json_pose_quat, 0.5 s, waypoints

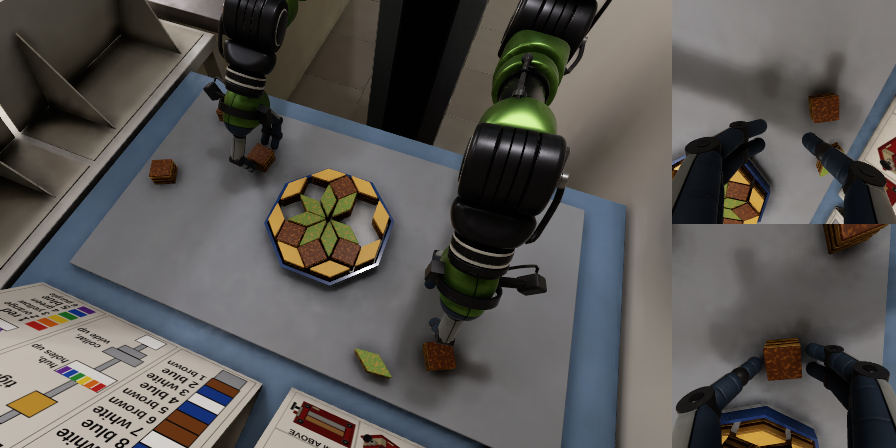R 452 -181 42, 0 0 -100, -100 10 0, 47, tips 0 -33 146, 12 32 147, -12 31 147. L 619 202 97, 0 0 -100, 98 20 0, 39, tips 0 29 146, 12 -27 147, -12 -28 147. Base. Camera 783 116 587, -41 -17 -90, -39 92 0
{"right": {"position": [0.452, -0.181, 0.042], "rotation": [0.000, -0.672, 0.740, 0.002], "gripper": 0.047, "thumb": [0.000, -0.033, 0.146], "index": [0.012, 0.032, 0.147], "middle": [-0.012, 0.031, 0.147]}, "left": {"position": [0.619, 0.202, 0.097], "rotation": [0.001, 0.631, 0.775, -0.002], "gripper": 0.039, "thumb": [0.000, 0.029, 0.146], "index": [0.012, -0.027, 0.147], "middle": [-0.012, -0.028, 0.147]}, "base": [0.000, 0.000, 0.000]}

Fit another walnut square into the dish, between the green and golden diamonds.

{"right": {"gripper": 0.020, "thumb": [0.000, -0.024, 0.146], "index": [0.012, 0.022, 0.147], "middle": [-0.012, 0.022, 0.147]}, "left": {"position": [0.699, 0.162, 0.083], "rotation": [0.001, 0.654, 0.757, 0.000]}}
